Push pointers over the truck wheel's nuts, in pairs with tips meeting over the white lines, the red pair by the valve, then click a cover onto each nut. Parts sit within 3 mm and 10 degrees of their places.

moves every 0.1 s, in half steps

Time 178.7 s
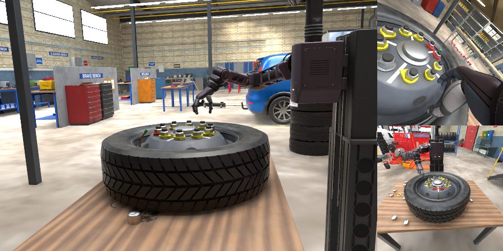C510 R517546612500600499402500480053t513507604i520572606m506572605r491534555l482533550e591515657

R515490608502540500500
R517492610500540500500
R519496612500538500500
R519498610500536500500e554470519
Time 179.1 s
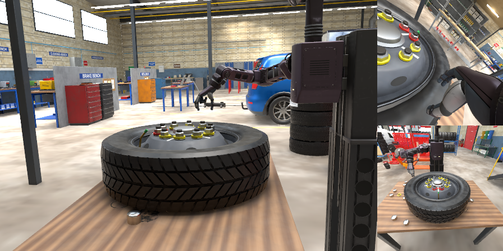C510 R520545635500600499400500507054t513506604i520573605m506573605r491534555l482533550e603510662

R519500612502538500500
R521502610500536500500
R521504610500536500500
R521510606500536500500
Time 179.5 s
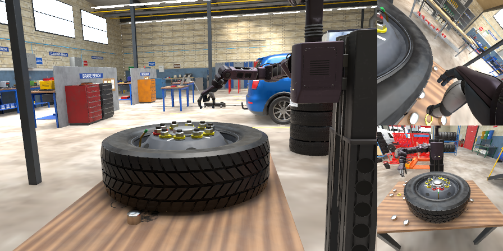C510 R524546658500600499405500532054t513506604i520573605m506573605r491534555l482533550e612505665

R519516606502538500500
R517526594502538500500
R515534584502540500500
R511546570500540500500
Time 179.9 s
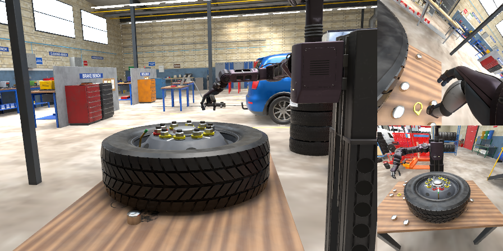C510 R527552677499600499417500556054t513506604i520573605m506573605r491534555l482533550e615505665

R507556560502540500500
R502568546502538500500
R498576532502538500500
R496586524502538500500
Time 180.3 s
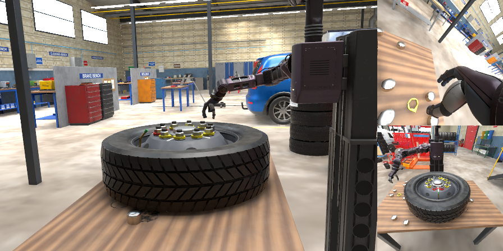C510 R527566687499600499436500577054t513506604i520573605m506573605r491534555l482533550e611510664

R494594516502540500500e456544482
R494604512502538500500
R492606510502534500500
R496604506502528500500
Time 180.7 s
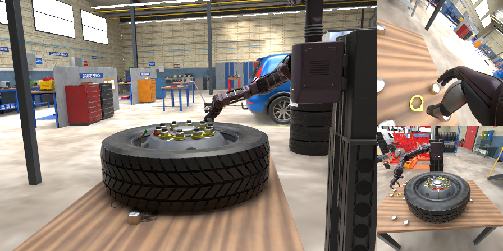C510 R526587690500600500457500590054t513506604i520573605m506573605r491534555l482533550e602520659

R496588502502520500500
R498566500502512500500
R498548498
R500532498500502500500
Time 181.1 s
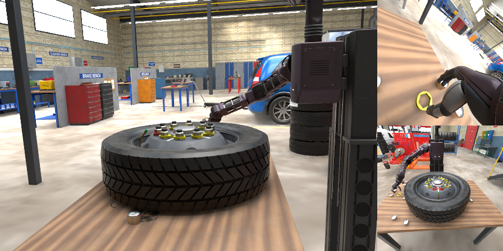C510 R526599691500600500464500593054t513506604i520573605m506573605r491534555l482533550e596529654

R500516498
R500506498
R500502496
hold
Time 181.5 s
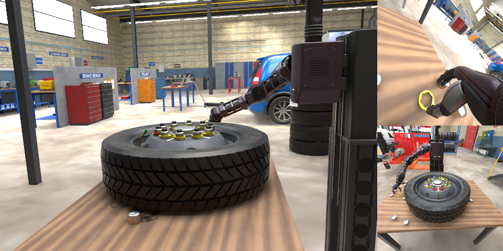C510 R526602691500600500464500593054t513506604i520573605m506573605r491534555l482533550e595530652

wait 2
R504498498500502500500
R506500498500504500500
R506510496
R504524496500502500500
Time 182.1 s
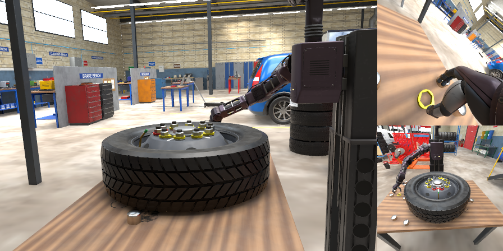C510 R527603691500600500466500594054t513506604i520573605m506573605r491534555l482533550e595530652

R504536496500502500500
R504538498
R502534496
R500528498t500506500i500495500m499494500
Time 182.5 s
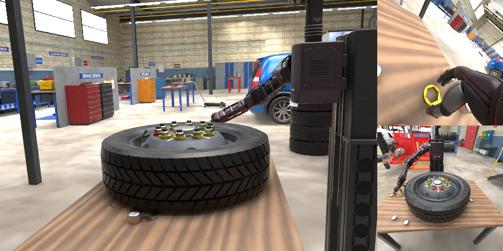C510 R527609690500600500467500594054t513506604i520573605m506573605r491534555l482533550e592534649

R500520498t500512500i500488500m499488500
R500512498t500512500m500488500
Rt500511500i500489500m500489500
Rt500502500i499499500m500501500
